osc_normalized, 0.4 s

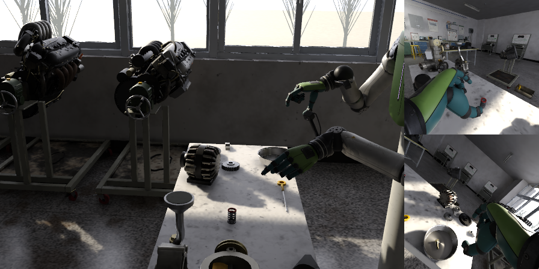R 442 -85 221, 42 15 -89, 84 30 45, 43, tips 15 7 119, 15 87 120, 6 44 74, -10 40 66, -21 39 60. L 501 394 163, 75 2 -66, -26 -91 -33, 44, tips 15 -7 124, 15 -87 125, 6 -44 74, -10 -40 66, -21 -39 59. Camera 441 1566 683, 21 -92 -33, -97 -22 1

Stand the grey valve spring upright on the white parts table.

done
